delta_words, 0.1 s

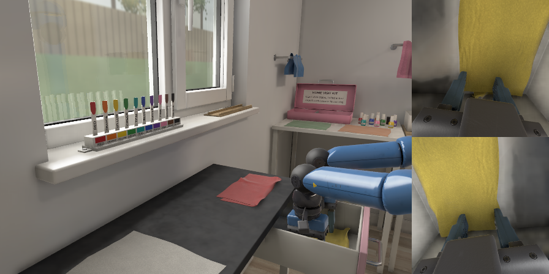R 378 494 845, 11 99 -7, -86 13 50, 50. L 282 495 687, 10 99 -7, 81 -12 -57, 50. Base. Camera 1163, 0 23 97, 100 0 0

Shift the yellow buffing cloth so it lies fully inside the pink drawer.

R down 1 tipaway 0 open 1 L right 1 down 2 near 5 ccw 2 B500500500
